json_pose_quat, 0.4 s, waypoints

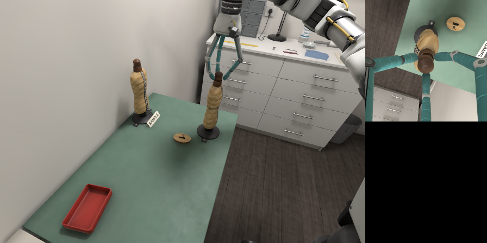R 416 -403 283, 0 0 -100, 97 -23 0, 34, tips 0 -23 199, 20 11 199, -20 12 200. Base. Camera 376 253 604, 18 -74 -65, -96 -28 5
{"arm": {"position": [0.416, -0.403, 0.283], "rotation": [0.001, -0.785, -0.620, 0.000], "gripper": 0.034, "thumb": [0.000, -0.023, 0.199], "index": [0.020, 0.011, 0.199], "middle": [-0.020, 0.012, 0.200]}, "base": [0.000, 0.000, 0.000]}

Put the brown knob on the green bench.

{"arm": {"rotation": [0.002, -0.981, -0.196, 0.000]}}
